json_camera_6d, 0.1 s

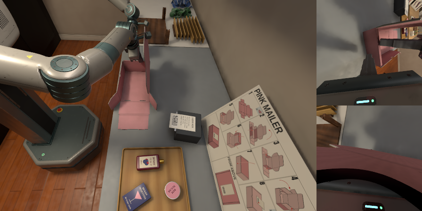R -101 -261 873, 12 16 98, 8 98 -17, 0. L -152 -288 926, 0 98 19, 4 19 -98, 0. Base. Camera 660, 6 -58 -81
{"right": {"position": [-0.101, -0.261, 0.873], "rotation": [0.989, -0.104, -0.109, 0.084, 0.982, -0.171], "gripper": 0.000}, "left": {"position": [-0.152, -0.288, 0.926], "rotation": [0.999, -0.007, 0.044, 0.044, 0.192, -0.980], "gripper": 0.000}, "base": [0.000, 0.000, 0.000]}

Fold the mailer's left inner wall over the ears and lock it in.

{"right": {"position": [-0.102, -0.248, 0.885], "rotation": [0.989, -0.106, -0.104, 0.084, 0.976, -0.200], "gripper": 0.000}, "left": {"position": [-0.190, -0.288, 0.923], "rotation": [1.000, -0.028, 0.014, 0.020, 0.193, -0.981], "gripper": 0.000}, "base": [0.000, 0.000, 0.000]}
